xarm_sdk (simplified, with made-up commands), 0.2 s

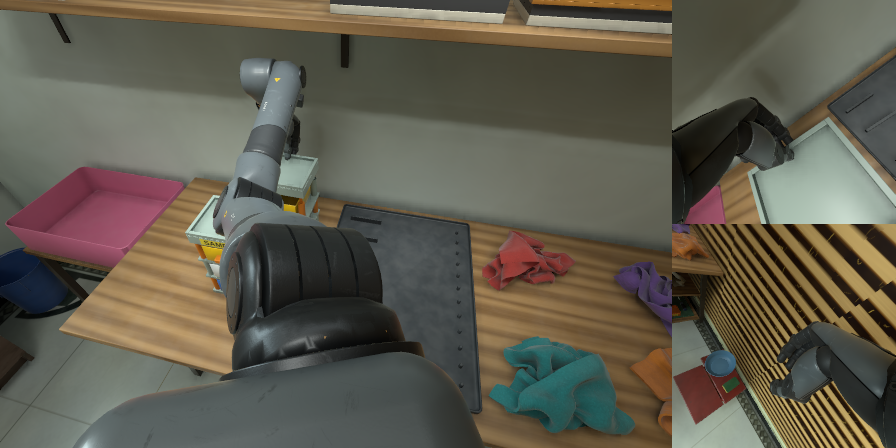R 380 -561 336, 0 3 -100, 100 6 0, 28, tips 17 24 124, 25 69 125, 6 68 125, -13 41 67. L 68 843 263, -8 -27 -96, -42 -87 27, 3, tips 16 -37 124, 24 -56 125, 6 -56 124, -13 -42 57. Base. Head 80 45. Camera 64 81 750, 12 69 -71, 99 -17 0
right.set_servo_cartesian([380.1, -561.4, 336.2, -180.0, -1.5, 93.5])
right.set_gripper_position(245)
right.move_thumb(17.2, 24.4, 123.8)
right.move_index(25.5, 68.7, 124.6)
right.move_middle(5.6, 68.3, 124.5)
right.move_ring(-13.1, 40.6, 66.8)
left.set_servo_cartesian([68.0, 842.7, 262.8, 164.1, -2.6, -25.0])
left.set_gripper_position(24)
left.move_thumb(15.9, -36.6, 124.0)
left.move_index(24.3, -55.8, 124.9)
left.move_middle(5.6, -55.8, 124.3)
left.move_ring(-13.5, -42.1, 56.5)
base.move(0.0, 0.0, 0.0)
head.move(80.3, 45.2)

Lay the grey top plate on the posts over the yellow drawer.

right.set_servo_cartesian([380.0, -561.9, 336.0, -180.0, -1.5, 93.5])
right.set_gripper_position(243)
right.move_thumb(17.3, 23.9, 123.0)
right.move_index(25.2, 68.7, 124.5)
right.move_ring(-13.3, 40.5, 66.1)
left.set_servo_cartesian([66.8, 841.9, 258.6, 164.0, -2.6, -25.0])
left.set_gripper_position(0)
left.move_thumb(22.0, -71.6, 106.2)
left.move_index(22.3, -36.8, 115.9)
left.move_middle(5.6, -40.2, 115.9)
left.move_ring(-13.5, -43.1, 56.5)
